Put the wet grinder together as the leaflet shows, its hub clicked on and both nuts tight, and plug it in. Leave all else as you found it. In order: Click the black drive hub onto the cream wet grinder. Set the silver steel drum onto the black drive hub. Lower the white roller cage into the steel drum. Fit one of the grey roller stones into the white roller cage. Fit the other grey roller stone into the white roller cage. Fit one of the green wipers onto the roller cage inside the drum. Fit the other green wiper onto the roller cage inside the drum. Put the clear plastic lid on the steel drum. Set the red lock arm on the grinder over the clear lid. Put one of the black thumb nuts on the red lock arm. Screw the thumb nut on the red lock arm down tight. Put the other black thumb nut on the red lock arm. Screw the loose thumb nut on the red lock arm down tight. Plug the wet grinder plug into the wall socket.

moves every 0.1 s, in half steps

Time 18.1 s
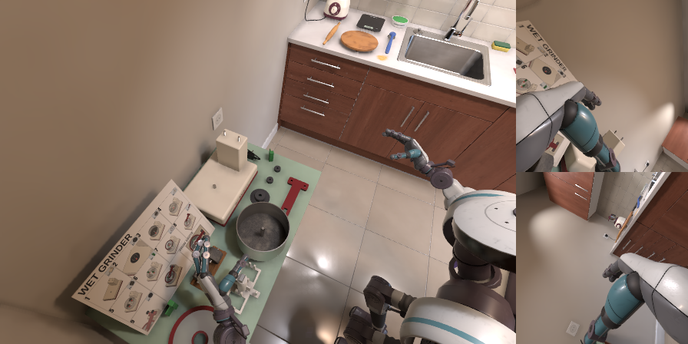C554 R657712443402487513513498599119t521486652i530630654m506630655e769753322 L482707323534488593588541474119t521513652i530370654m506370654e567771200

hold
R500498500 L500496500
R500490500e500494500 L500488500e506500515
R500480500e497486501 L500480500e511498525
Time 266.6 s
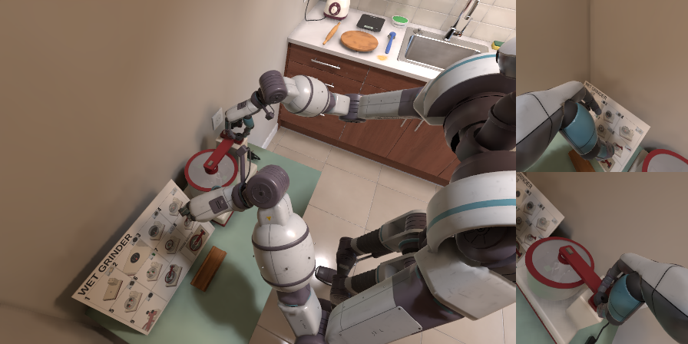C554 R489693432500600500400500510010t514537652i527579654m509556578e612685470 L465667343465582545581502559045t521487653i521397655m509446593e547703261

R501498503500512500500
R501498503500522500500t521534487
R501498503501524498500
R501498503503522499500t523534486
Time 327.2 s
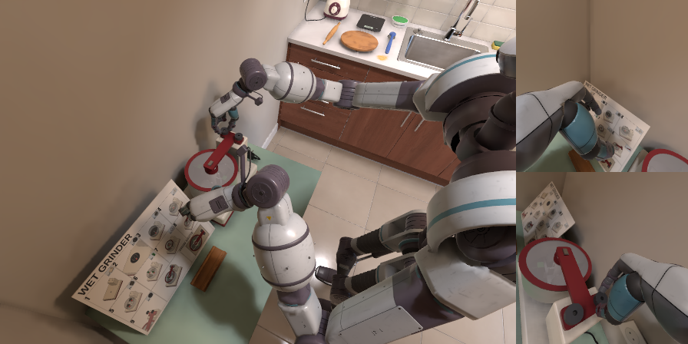C554 R474693439499600499403499476011t517536652i525579655m509556579e603673477 L465667343465582545581502559045t521487653i521397655m509446593e547703261

Rt518532488i503470488
Rt509514497i500487497
Rt501500500i501500500
Rt501500500i502501500
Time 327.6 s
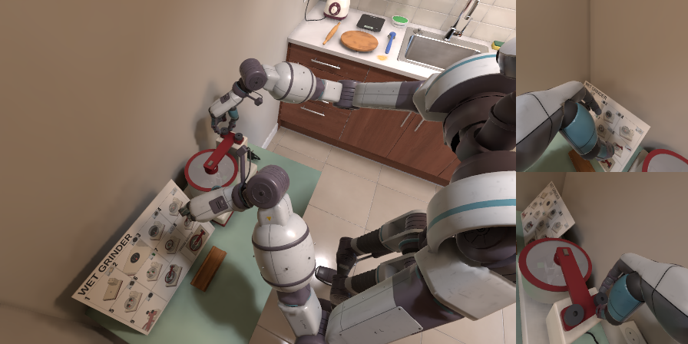C554 R474693439499600499403499477014t516534653i525580655m509556579e603673477 L465667343465582545581502559045t521487653i521397655m509446593e547703261

Rt501500500i501501500
Ri500501500
Rt502498500i500502500
Rt503494500i499505500m500499503
Rt504491500i497510499m500498508
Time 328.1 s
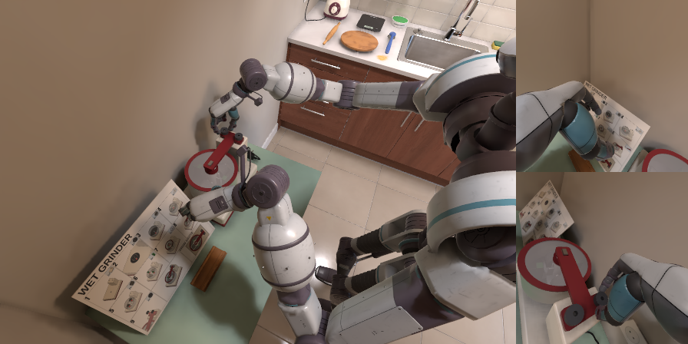C554 R474693439499600500402499478018t517532653i525584655m509556579e603673477 L465667343465582545581502559045t521487653i521397655m509446593e547703261

Rt504493500i497507499m500498509
Rt502497500i498503499m500499509
Rt501501500i499499500m500500507
hold
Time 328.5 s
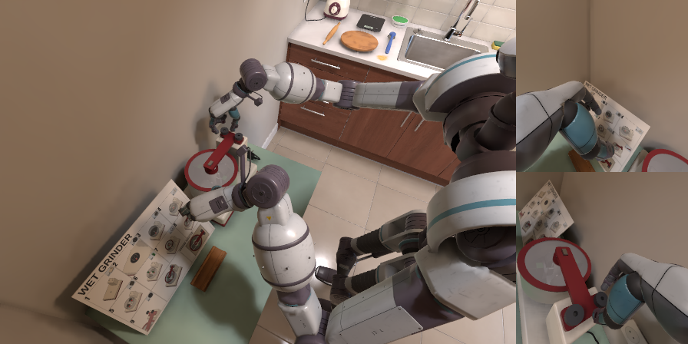C554 R474693439499600500402499478026t521525653i522590654m509554590e603673477 L465667343465582545581502559045t521487653i521397655m509446593e547703261

hold
hold
R501474503501508498500t501496500i500504500
R504452501t500493500i499507500
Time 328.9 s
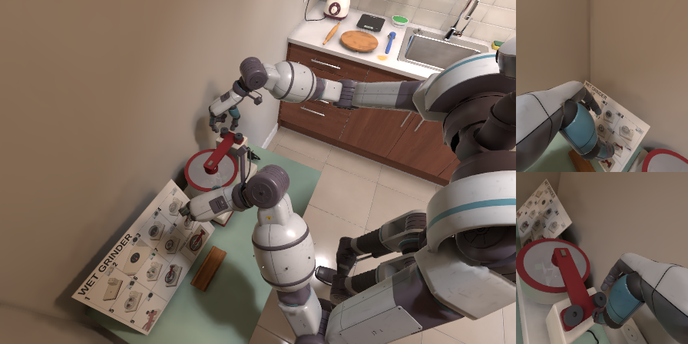C554 R474691440500600500402500480025t521526653i522590655m509554592e603673477 L465667343465582545581502559045t521487653i521397655m509446593e547703261

R513452487501492503500t500490500i499510500
R525472470502476507500
R534484463501468509500
R536486462501466509500
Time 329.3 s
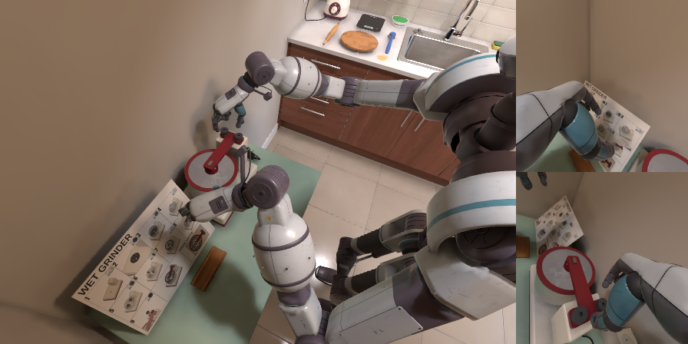C554 R479683434495600501407495465039t521517653i521600655m509554592e605671479 L465667343465582545581502559045t521487653i521397655m509446593e547703261

R538490464501464509500
R539494467501464509500
R541498472501464509500
R543500479499464508500
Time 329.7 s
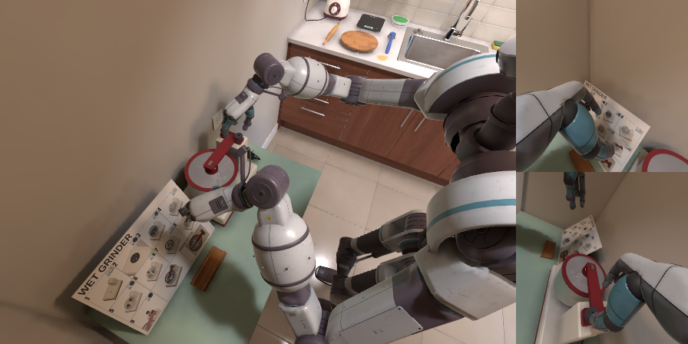C554 R488682427487599500419490442040t521516653i521600655m509554592e611671482 L465667343465582546581502559045t521487653i521397655m509446593e547703261

R545506486499462508500
R542512493499462508500
R540518501499464508500
R538524507501464509500
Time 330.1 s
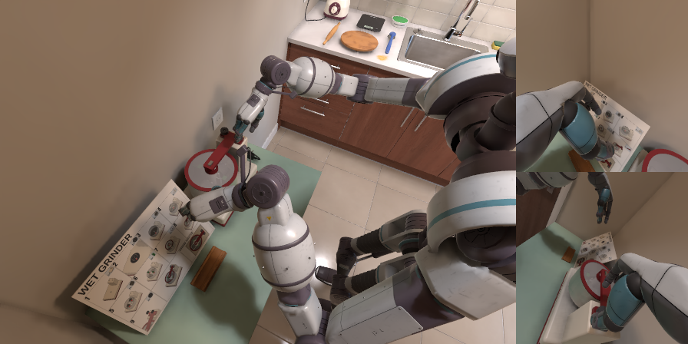C554 R496684426480598497438485423040t521516653i521600655m509554592e619671485 L465667343465582546581502559045t521487653i521397655m509446593e547703261

R534528512501464509500
R528530516501464509500
R523532520499464508500
R519534524500464506500
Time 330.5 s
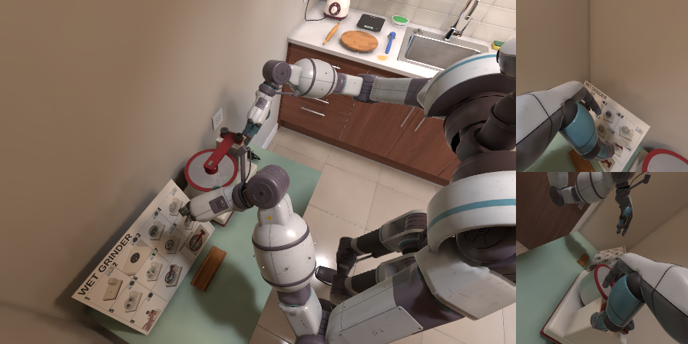C554 R502691429474596492462482409040t521516653i521600655m509554592e626671486 L465667343465582545581502559045t521487653i521397655m509446593e547703261

R515534524502464507500
R513534524501464509500
R511536525501464509500
R511534525501464509500
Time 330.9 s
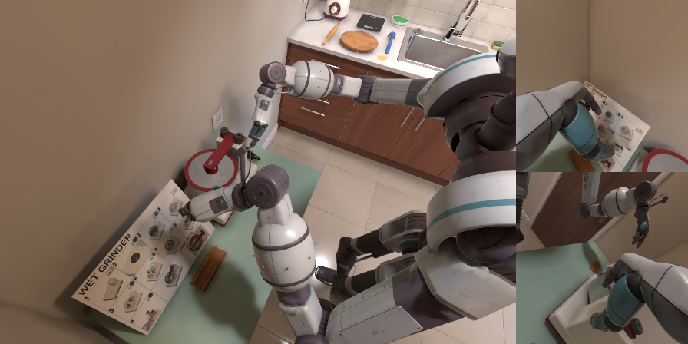C554 R504698434470594485488481403040t521516653i521600655m509554592e627672485 L465667343465582545581502559045t521487653i521397655m509446593e547703261

R509534524504464508500
R506536525504464508500
R502536526502464507500
R502536526502464507500
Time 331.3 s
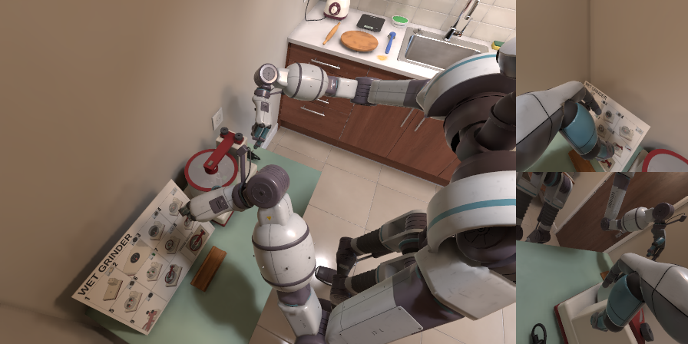C554 R506706439469592478516482403040t521516653i521600655m509554592e624673484 L465667343464582545581502559045t521487653i521397655m509446593e547703261

R502534526503466510500
R500536525503466510500
R500536525504464508500
R499536527504464508500
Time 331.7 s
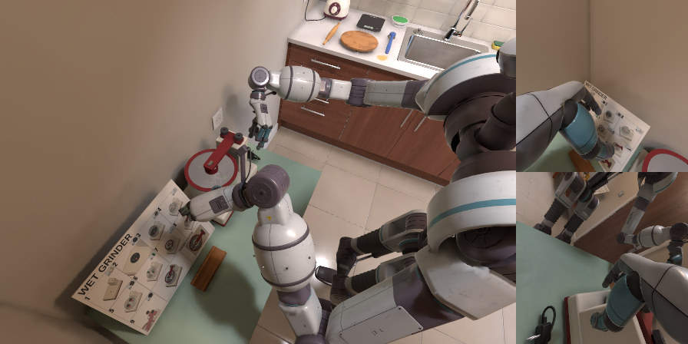C554 R506712444468590472539485409040t521516653i521600655m509554592e618674482 L465667343464582545581502559045t521487653i521397655m509446593e547703261

R497536528503464510500
R497540527504466508500
R495540528504466508500
R493540527504464508500
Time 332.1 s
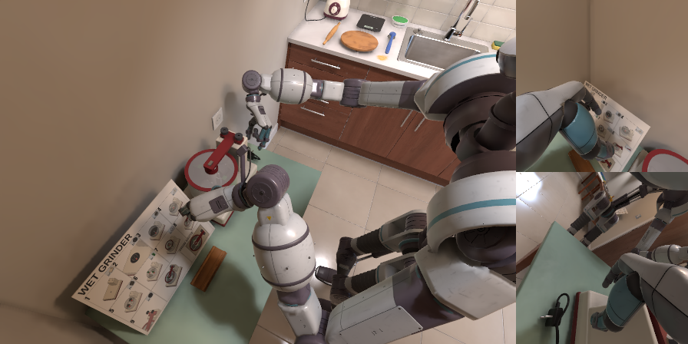C554 R505720449470588464562490422040t521516653i521600655m509554592e611673480 L465667343464582545581502559045t521487653i521397655m509446593e546703261

R492542529503464510500e458486492
R492542529505466510500e462476500
R491540526506470508500e463472504
R494536523504474506500e466478501
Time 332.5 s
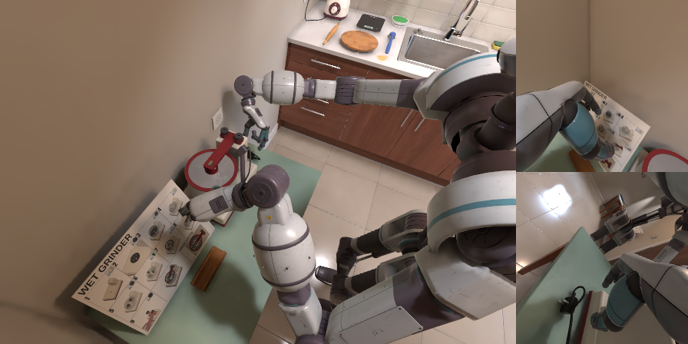C554 R504729455473587458580496440040t521516653i521600655m509554592e603669479 L465667343464582545581502559045t521487653i521397655m509446593e547703261

R493530521502478505500e471484499
R494522517502482505500e477484499
R496516511503488503500e485486501
R498510506e490488503
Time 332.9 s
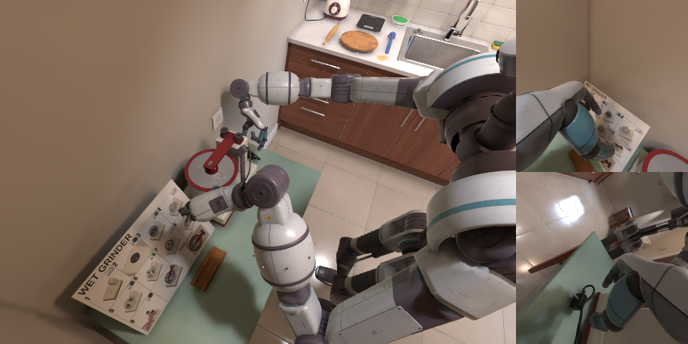C554 R503735458476586456588500452040t521516653i521600655m509554592e598666479 L465667343464582545581502559045t521487653i521397655m509446593e547703261

R499506504502498501500e497492503
hold
R500500500
hold
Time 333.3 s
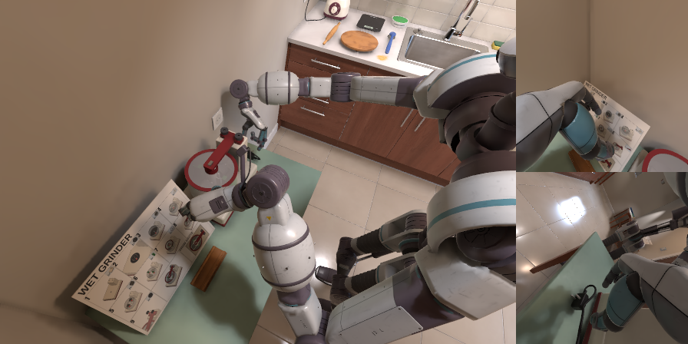C554 R503735459476587456588500452040t521516653i521600655m509554592e597665479 L465667343465582545581502559045t521487653i521397655m509446593e547703261

R500500500
R502510505
R506520513
R509530518
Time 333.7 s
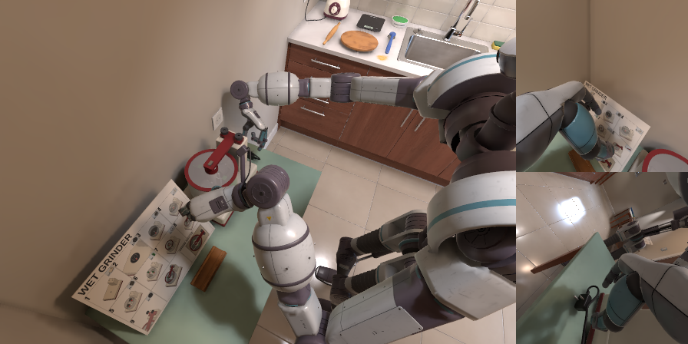C554 R504738460476587456588500452040t521516653i521600655m509554592e597666479 L465667343465582545581502559045t521487653i521397655m509446593e547703261

R508536520
R506538515
R503536510500502500500
R499530504
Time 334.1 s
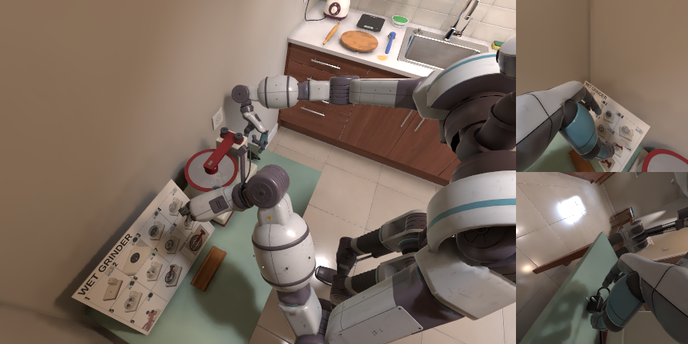C554 R505746463476586456588500452040t521516653i521600655m509554592e596668477 L465667343464582545581502559045t521487653i521397655m509446593e547703261

R498524499
R499516497
R498510495
R493504489
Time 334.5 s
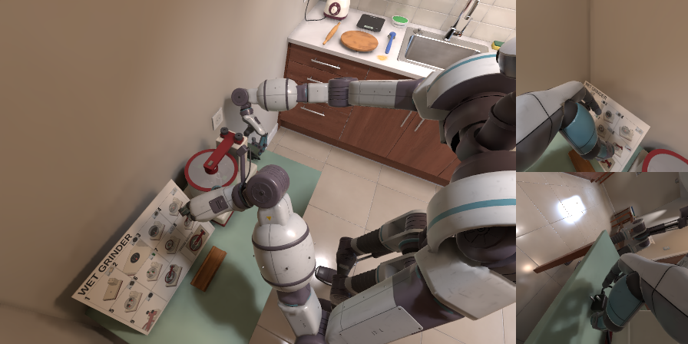C554 R504749462476586456588500452040t521516653i521600655m509554592e595669476 L465667343464582545581502559045t521487653i521397655m509446593e547703261

R489502482
R488500479
R490500480
R494500487
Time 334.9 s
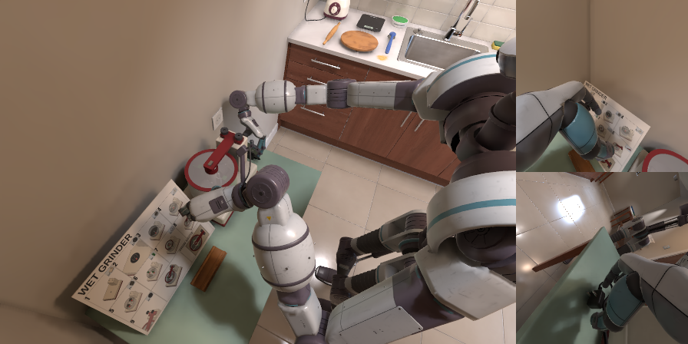C554 R502749459476587456587500452040t521516653i521600655m509554592e594670474 L465667343465582545581502559045t521487653i521397655m509446593e547703261

R496500492
R498500499
R501500503t501500501
hold
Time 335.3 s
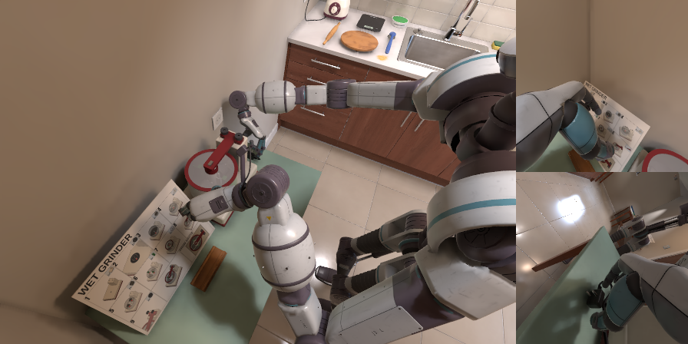C554 R502749458476587456587500452040t521516653i521600655m509554592e593670474 L465667343465582545581502559045t521487653i521397655m509446593e547703261

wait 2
Rt499502500i500498500
Rt499505500i500495500
hold
Rt500504499i501495500
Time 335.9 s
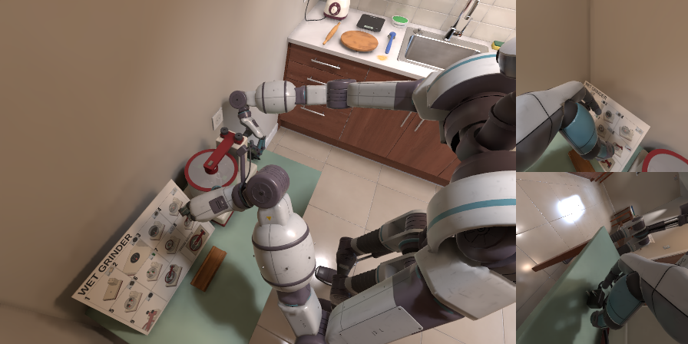C554 R502749458476587456587500452035t521519654i521596655m509554592e594670474 L465667343465582545581502559045t521487653i521397655m509446593e547703261

Rt500504499i501495500
Rt500504500i501495500
Ri500495500
Rt500504500i499500500
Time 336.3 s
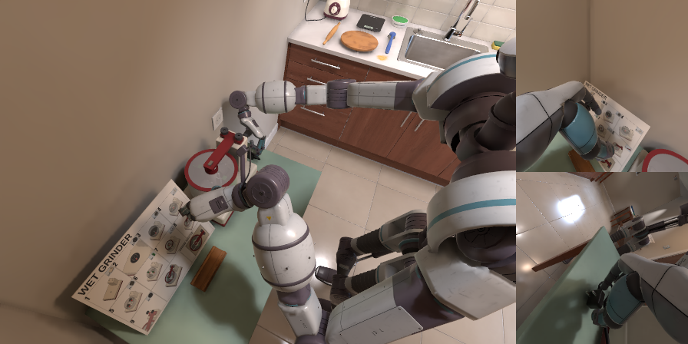C554 R502749458476587456587500452029t521523653i522591655m509554592e593670474 L465667343465582545581502559045t521487653i521397655m509446593e547703261

Rt500504500i500501500
Rt500505500
Rt500504500
Rt500505500
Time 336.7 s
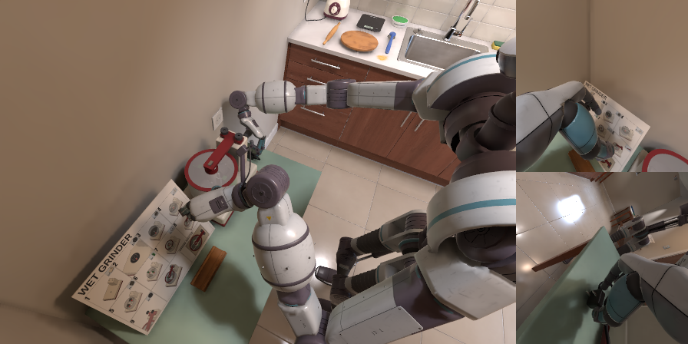C554 R502749458476587456587500452024t522528653i522592655m509554592e593670474 L465667343465582545581502559045t521487653i521397655m509446593e547703261

Rt500505500
hold
Rt500505500
Rt500503499i500496499
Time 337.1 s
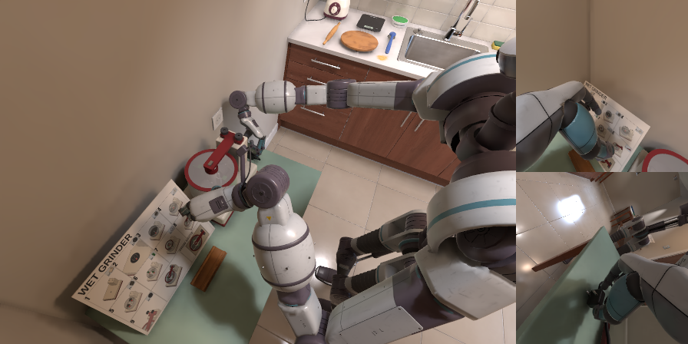C554 R502749458476587456587500452021t522532654i522593655m509554592e593670474 L465667343465582545581502559045t521487653i521397655m509446593e547703261

Rt500509497i501489498m500500498
Rt501515496i502482497m500499496
Rt501517496i503481497
Rm500500496
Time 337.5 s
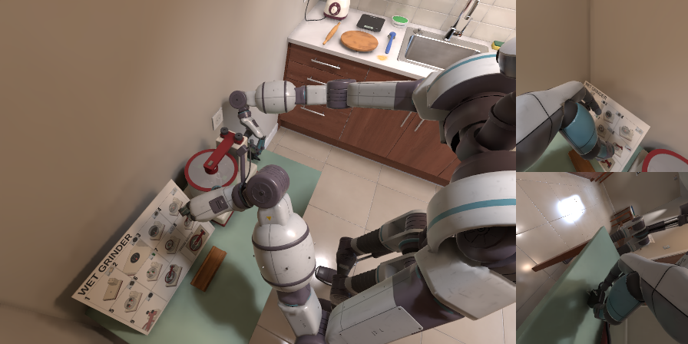C554 R502749458476587456587500452016t522534653i522589654m509553589e593670474 L465667343465582545581502559045t521487653i521397655m509446593e547703261

Rt501516496m500500496
Ri502483497m500500496
Rm500500496
R500498500 Lt500498500i500501500
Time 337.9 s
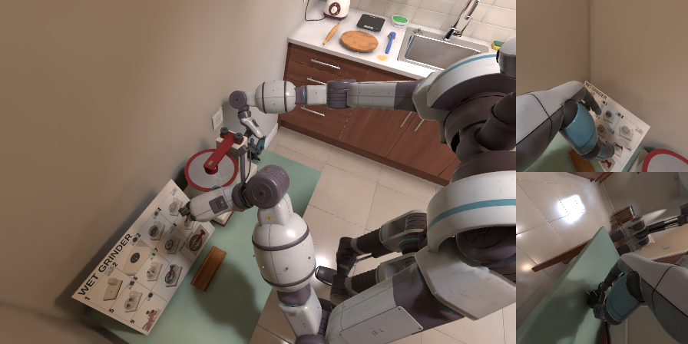C554 R502749458476587456587500452016t521534653i522589655m509554584e593670474 L465667343465582545581502559045t521487653i521397655m509446593e547703261

R502490501502506501500t501517496m500500496 Lt500495500i500504500
R503480499502514501500
R508476496503522499500e538496524 Lt500495500i500504500
R511480493503530497500i503482496m500501498 Lt500496500i500505500
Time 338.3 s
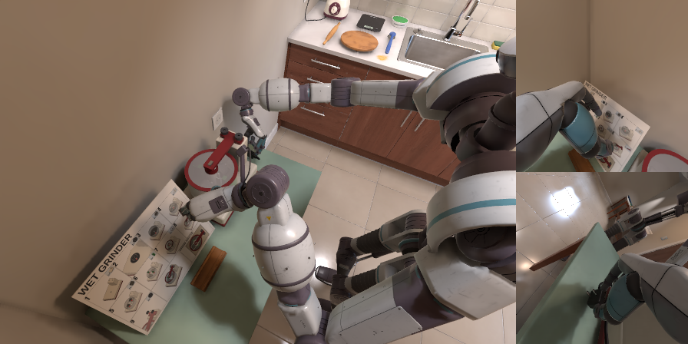C554 R503745458472588461581500441016t521534653i522589655m509554580e598670477 L465667343465582546581502559037t521481653i521402655m509446593e547703261

R510484495506534496500 Lt500499500i500502500
R511486493506536494500 Lt500494499i501507499m500500498
R509484492507536492500t502518495i502482496m500501499 Lt500499500i500502500m499500500
R509484492507536492500 Lt500496499i500506499m500500499
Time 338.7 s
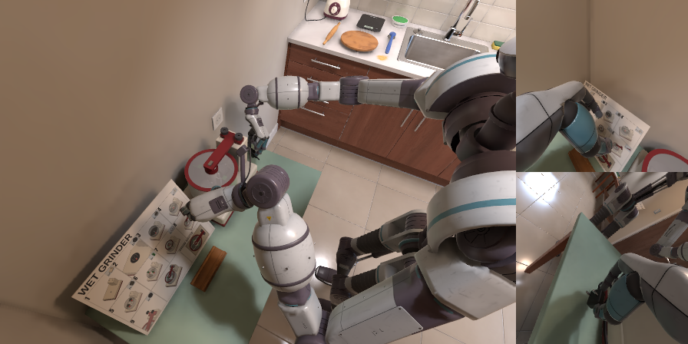C554 R504742457468591475563501422017t521534653i522589655m509555579e608670481 L465667343465582546581502559031t521478653i522407655m508446592e547703261

R509484492506536489500 Lt500501500i500499500m500500501
R511486491506536487500 L503500503i500499500
R509488492506534487500 L513508519497506503500
R507486492506534487500e523492514 L522516539492512504500
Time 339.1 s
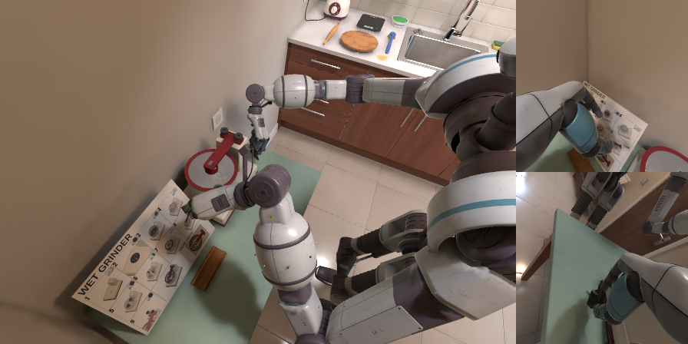C554 R506739456472595488541501409017t521534653i522589655m509555578e615670484 L466668346465582545582504557032t521478653i522406655m509446592e547704261

R507486492505534487500e519490513 L535520558487520506500
R506486494503534484500 L542518574487526508500
R508488494503532484500 L546518581484528509500e494498513
R506490494501532484500 L547518584484530509500e488498515
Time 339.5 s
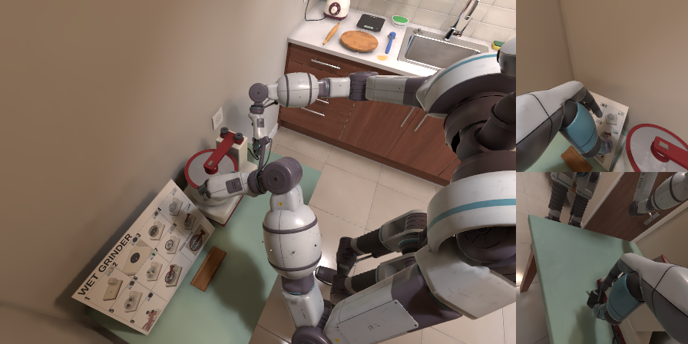C554 R508737455481598497517501401017t521534653i522589655m509555578e618668486 L476673361468585542591515540032t521478653i522406655m509446593e547704264

R506490494502532482500 L548512582484532509500e483494518
R504488493500534481500 L547510579485532507500e482494521
R504488495500532481500 L546508577484532509500e481492523
R506492496498532480500 L544508574484532509500e481492525
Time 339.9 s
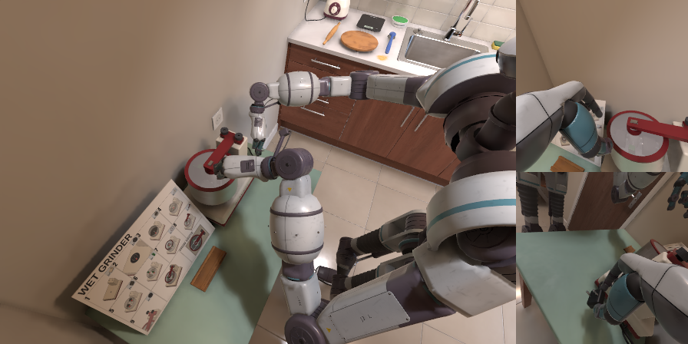C554 R510735454496600501493500400017t521534653i522589655m509555578e619667487 L486675378470588538595525516032t521478653i522406655m509446593e543702268

R506492496498532482500 L544510574484532509500e481492525
R508492496496532482500 L542510574485532507500e480490527
R505490498494532481500 L542512574485532507500e480488529
R505492498494530481500 L541514573484532509500e480488529
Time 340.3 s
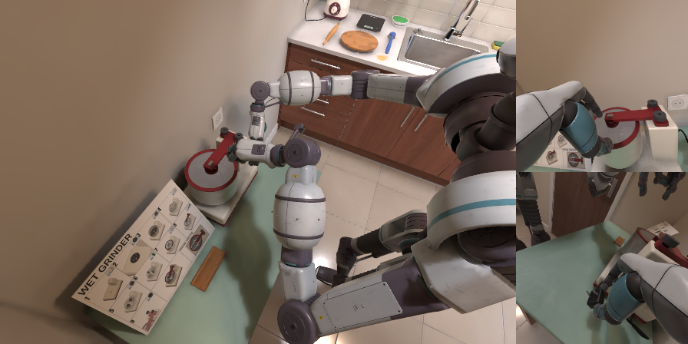C554 R511733453508600498472500404017t521534653i522589655m509555578e620667487 L494677391472590534595532494032t521478653i522406655m509446593e538700274

R507494498492530480500 L541520571484532509500e481490530
R506494500492530480500 L540520569484532509500e481490530
R506494500490532480500 L540522569485532507500e483488530
R506494500489532482500 L540524569485532507500e483488532
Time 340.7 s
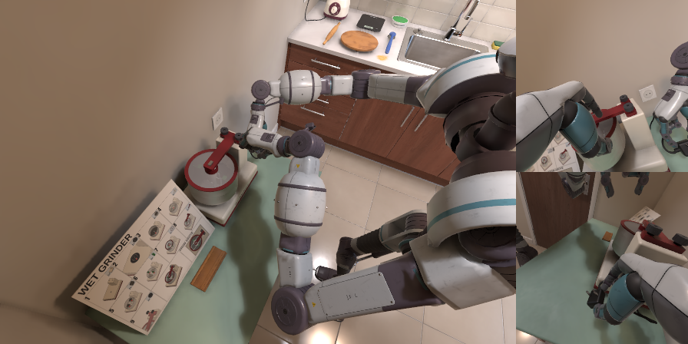C554 R513732452523596487449500414017t521534653i522589655m509555578e621667488 L504682408473592527587536465032t521478653i522406655m509446593e534698281

R508494501487530481500 L540530569484532509500e485488533
R508496501485530482500 L541536567484532509500e485490531
R506496500484530484500 L539540566485532507500e487490532
R508498501484530484500 L539544566485532507500e489490532
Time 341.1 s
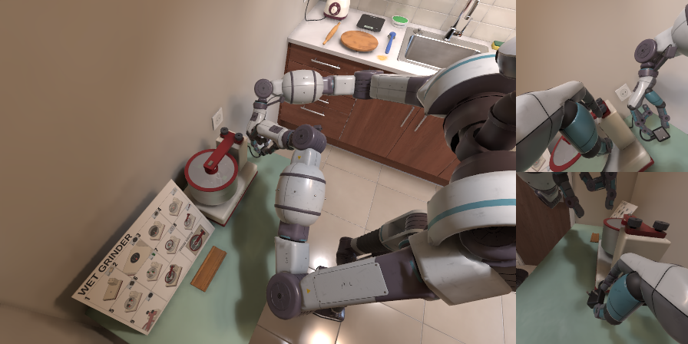C554 R515731451531590471431500427017t521534653i522589655m509555578e624668488 L512690421472593522574536443032t521478653i522406655m509446593e531696288

R510498501482530483500 L537552564484532509500e490490530
R510498501482530483500 L536556563484532509500e490488530
R512502502482528485500 L536566561483530507500e492490529
R510500501481528487500 L533570558485530507500
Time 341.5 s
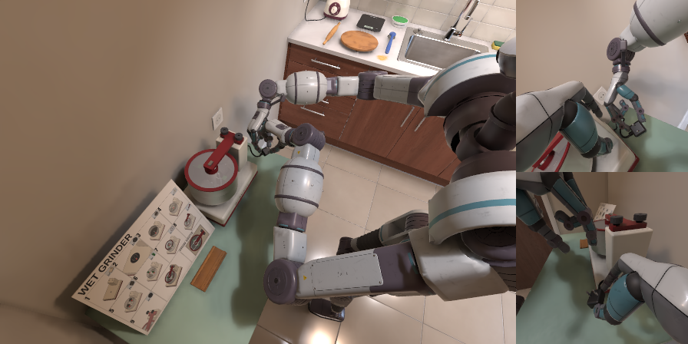C554 R517730451533582452418500443017t521534653i522589655m509555578e629669488 L520703434469594516556531423032t521478653i522406655m509446593e529694296

R510502501480526489500 L531568551487528508500
R509502499482522492500 L526566541487526506500
R508500501486518493500 L519554532490520503500
R506500500489514494500 L513542524495514502500e495496513
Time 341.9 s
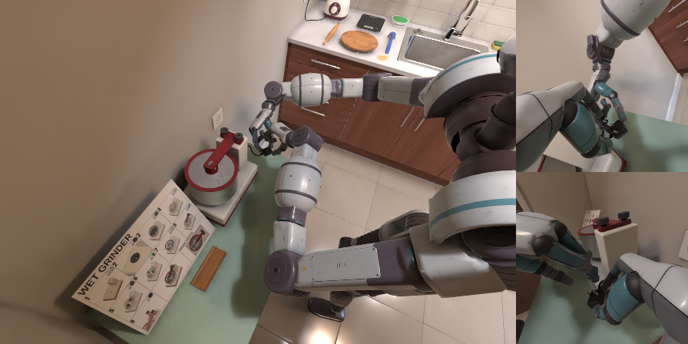C554 R519730451530573438410500457017t521534653i522589655m509555578e634670488 L525716442467594513541526413032t521478653i522406655m509446593e529693301

R504502499492510497500 L509530516497510501500e496496507
R502500501496506499500 L503518510497506501500
L501508504
hold
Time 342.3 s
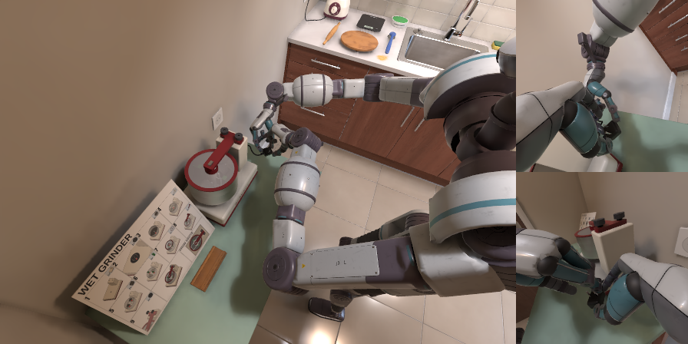C554 R519730451528571435408500460017t521534653i522589655m509555578e636671488 L526720444466593512538525411032t521478653i522406655m509446593e528692302

hold
hold
L499506502504498501500
L498516506509496503500
L497526508511494504500
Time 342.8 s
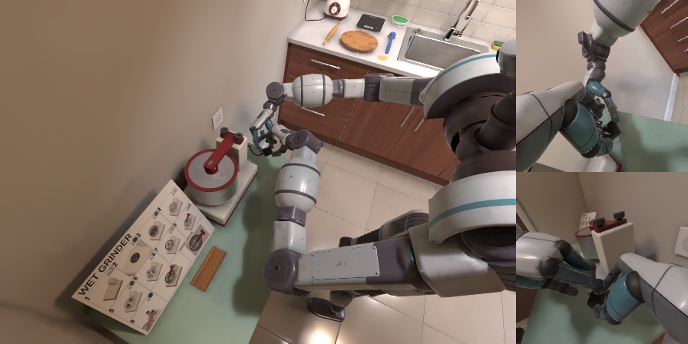C554 R519730450528571435408500460017t521534653i522589655m509555578e636671488 L526721445466593514539527412032t521478653i522406655m509446593e530694301

L493530508511492504500
L491530508508494503500
L490528505504498501500
R500500500 L492520506
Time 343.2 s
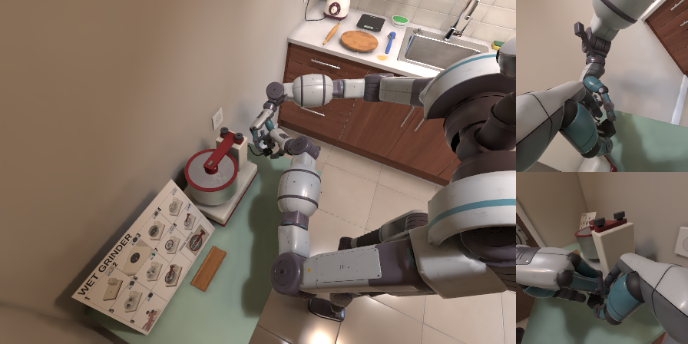C554 R519730450528571435408500460017t521534653i522589655m509555578e637671488 L524727447464591518542534416032t521478653i522406655m509446593e535698300

L492516504
L495510502
L497508501
hold
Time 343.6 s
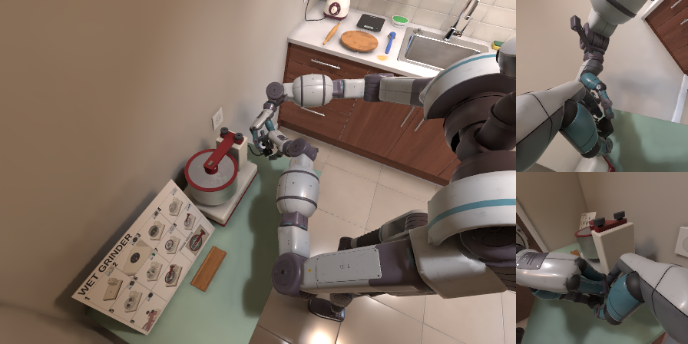C554 R519730450528571435408500460017t521534653i522589655m509555578e637671488 L522730447463591519542534416032t521478653i522406655m509446593e535698301

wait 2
Lt500497500i500503500
Lt500495500i500505500
hold
Lt500496500i501505500
